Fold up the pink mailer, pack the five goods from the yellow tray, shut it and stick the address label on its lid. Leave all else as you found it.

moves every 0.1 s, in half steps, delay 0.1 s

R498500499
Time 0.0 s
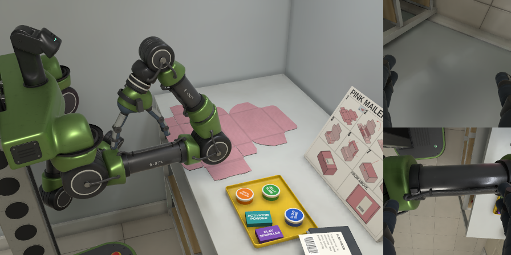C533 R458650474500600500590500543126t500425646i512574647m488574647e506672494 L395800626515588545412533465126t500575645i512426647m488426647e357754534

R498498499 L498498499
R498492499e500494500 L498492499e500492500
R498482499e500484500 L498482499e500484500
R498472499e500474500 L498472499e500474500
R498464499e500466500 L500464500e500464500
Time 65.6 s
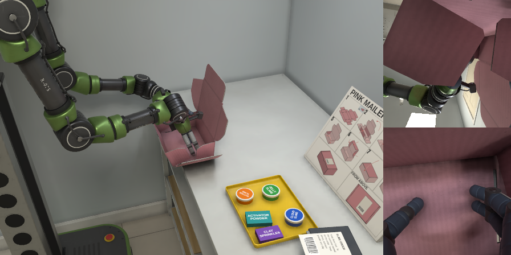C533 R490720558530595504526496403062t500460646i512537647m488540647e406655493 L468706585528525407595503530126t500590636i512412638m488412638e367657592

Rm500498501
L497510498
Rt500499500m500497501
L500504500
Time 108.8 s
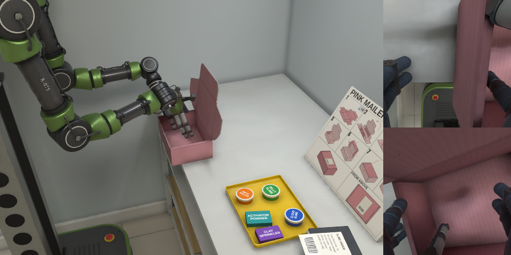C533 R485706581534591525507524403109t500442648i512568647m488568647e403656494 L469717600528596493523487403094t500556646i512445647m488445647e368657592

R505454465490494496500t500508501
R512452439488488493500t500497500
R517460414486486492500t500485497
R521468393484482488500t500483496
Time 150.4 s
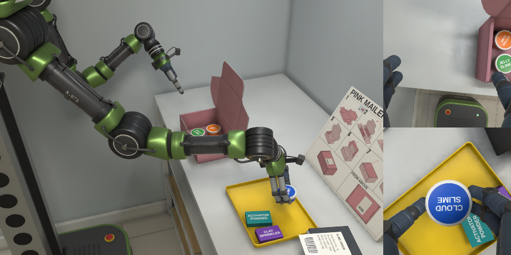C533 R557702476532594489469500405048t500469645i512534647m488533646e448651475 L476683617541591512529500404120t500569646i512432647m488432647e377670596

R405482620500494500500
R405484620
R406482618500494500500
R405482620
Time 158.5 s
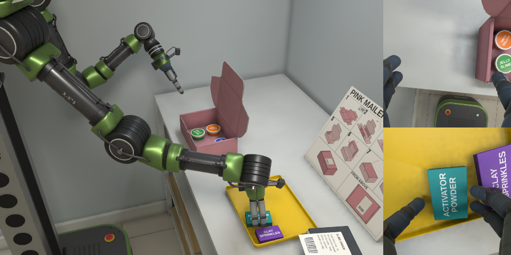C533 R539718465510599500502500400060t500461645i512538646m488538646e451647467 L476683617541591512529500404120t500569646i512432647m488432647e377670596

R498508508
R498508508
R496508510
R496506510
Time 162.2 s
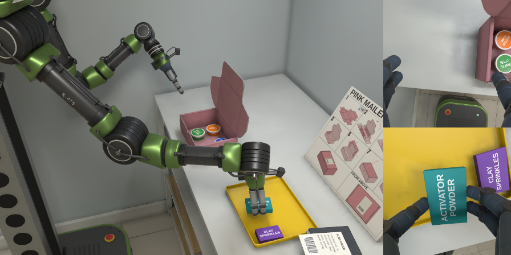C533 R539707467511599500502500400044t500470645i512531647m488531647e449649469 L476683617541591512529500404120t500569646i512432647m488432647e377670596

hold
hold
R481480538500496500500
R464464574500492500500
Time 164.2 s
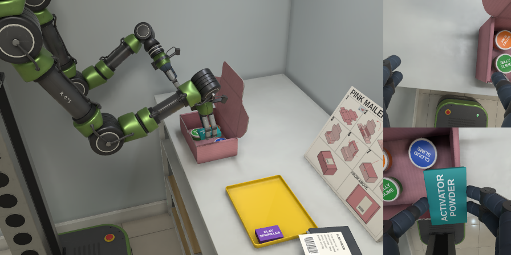C533 R503695552510600502528499404044t500470645i512531647m488531647e427662499 L476683617541591512529500404120t500569646i512432647m488432647e377670596

R453506645
R456516637
R464542612
R471570581
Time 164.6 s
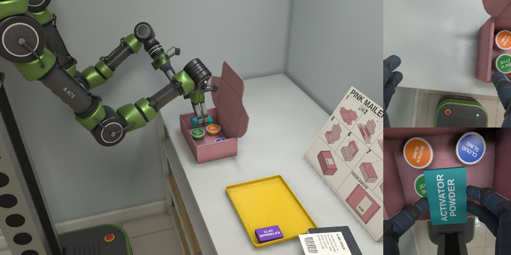C533 R497698573510600502528499404044t500470645i512531647m488531647e426660508 L476683618541591512529500404120t500569646i512432647m488432647e377670596

R482586548
R491586523
R496574507
R498556499
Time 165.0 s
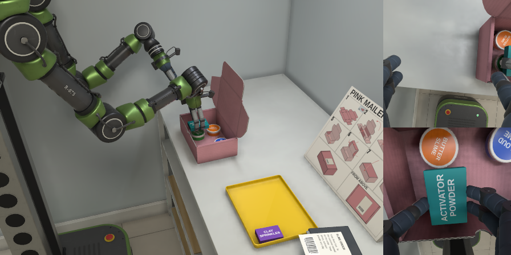C533 R495711579509600502528499404044t500470645i512531647m488531647e425660509 L476683618541591512529500404120t500569646i512432647m488432647e377670596

R498534496
hold
hold
hold
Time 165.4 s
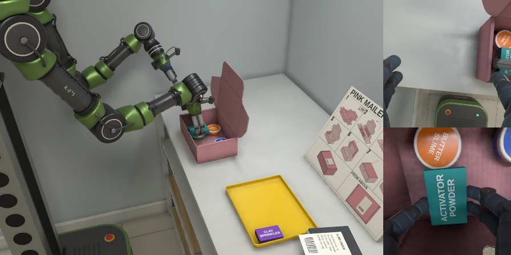C533 R495715579510599502528500404044t500470645i512531646m488531646e425660509 L475683618541591512529500404120t500569646i512432647m488432647e377670596

hold
Rt500512498i500489498m500489498
Rt500504499i500496499m500496499
Rt500499500i500501500m500501500
Rt500498500i500502500m500502500
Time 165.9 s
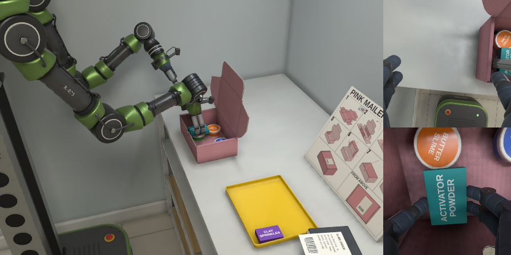C533 R495715579510599502528499404046t500468645i512531646m488531646e425660509 L476683618541591512529500404120t500569646i512432647m488432647e377670596

Rt500497500i500503500m500503500
Rt500497500i500504500m500504500
R498498499
Rt500498500
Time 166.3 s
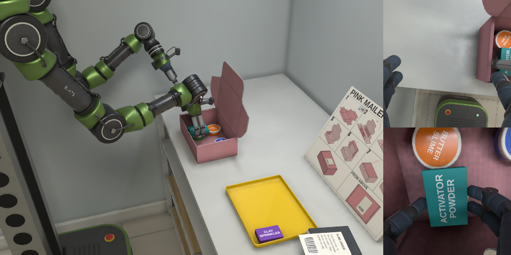C533 R495716579510599502528500404053t500465645i512535646m488534646e425660509 L476683618541591512529500404120t500569646i512432647m488432647e377670596

hold
hold
R498492499
R498466499t500499500
R500434496t500499501
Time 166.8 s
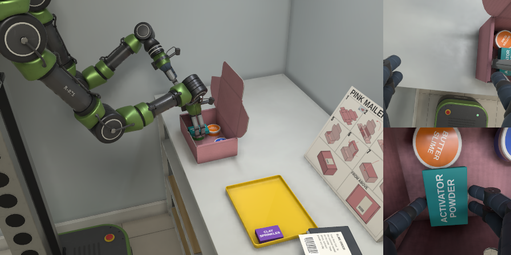C533 R495714579510599503528500404055t500464645i512536646m488536646e425660509 L476683618541591512529500404120t500569646i512432647m488432647e377670596

R505406480
R511394455
R523416418
R533444386
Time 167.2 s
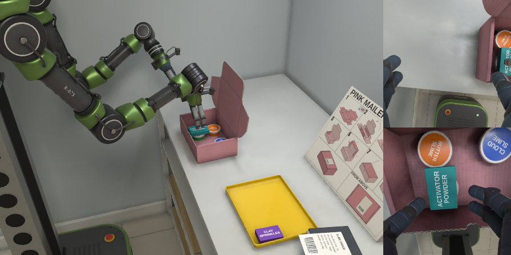C533 R497700574510599503528500404056t500463646i512536646m488536646e426660507 L476683618541591512529500404120t500569646i512432647m488432647e377670596

R539472364
R541486354
R542492352
R541494349
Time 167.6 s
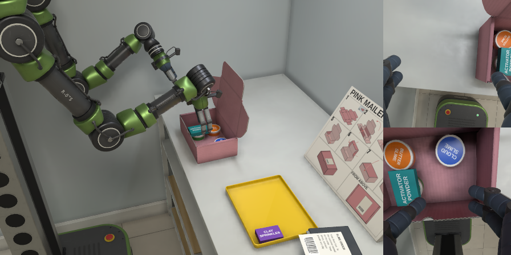C533 R503697553510599503528500404056t500463646i512536646m488536646e426662499 L476683617541591512528500404120t500569646i512432647m488432647e377670596

R543496350498506499500
R544496353498512499500
R546498361498526499500
R545500370499538502500
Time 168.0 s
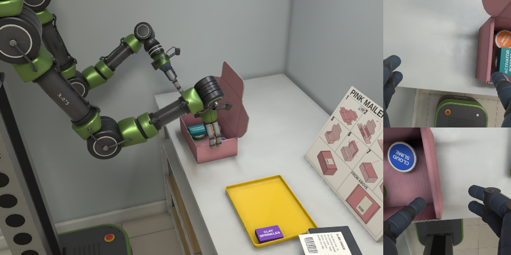C533 R510696530510599503523500403056t500463646i512536646m488536646e427663492 L476683617541591512528500404120t500569646i512432647m488432647e377670596

R544502384499548502500
R542502394500552500500
R541504403498554499500
R541504408498554499500
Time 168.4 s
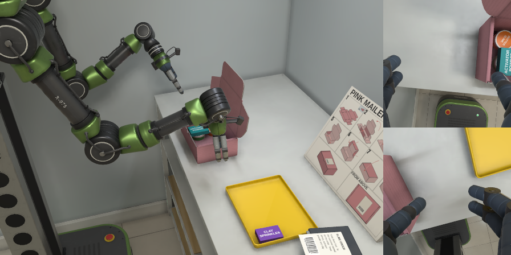C533 R517697513510600500497500400056t500463646i512536646m488536646e427663487 L476683617541591512529500404120t500569646i512432647m488432647e377670596

R539504409498554499500
R539504409498554499500
R538504411498554499500
R539504409498554499500
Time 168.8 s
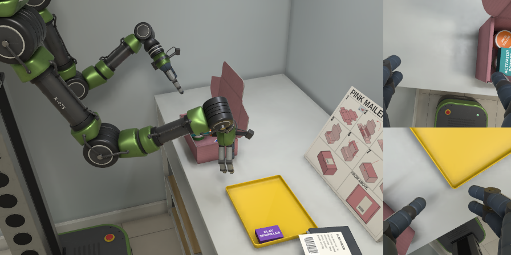C533 R524698497509600496465500406056t500463646i512536646m488536646e428663483 L476683617541591512529500404120t500569646i512432647m488432647e377670596

R539502409499554497500
R539502409499554497500
R539504409499556497500
R538504411498556499500
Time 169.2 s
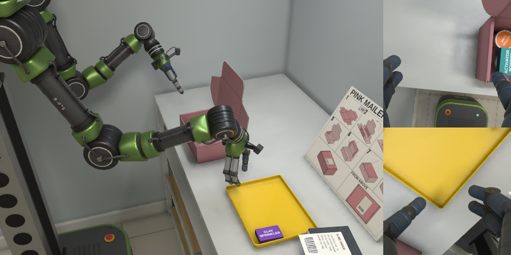C533 R529698485508599494442500418056t500463646i512536646m488536646e430662480 L476683617541591512529500404120t500569646i512432647m488432647e377670596

R538504411498554499500
R539502409498554499500
R539502409498554499500
R539504409499554497500
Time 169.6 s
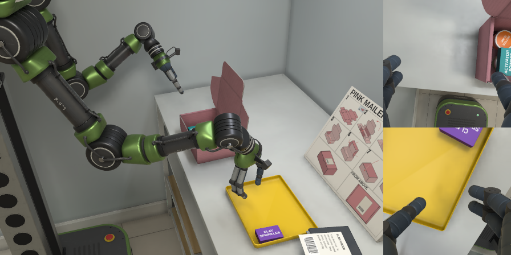C533 R536699471506599491421499438056t500463646i512536646m488536646e434659476 L476683617541591512529500404120t500569646i512432647m488432647e377670596

R539502409499554497500
R538504411499554497500
R538502411498554499500
R536502414500552500500
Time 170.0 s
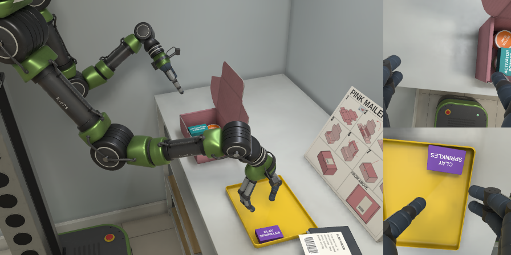C533 R542700457503599490407500464056t500463646i512536646m488536646e439656472 L476683617541591512529500404120t500569646i512432647m488432647e377670596

R527500437498538499500
hold
hold
hold
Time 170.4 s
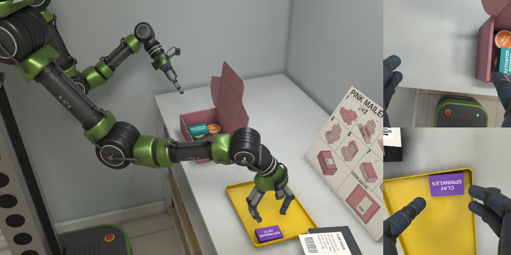C533 R545701449502599489402499479056t500463646i512536646m488536646e443653470 L476683617541591512529500404120t500569646i512432647m488432647e377670596

hold
hold
R497532501t500496500i500504500m500504500
R497562501500498500500t500487500i500513500m500513500
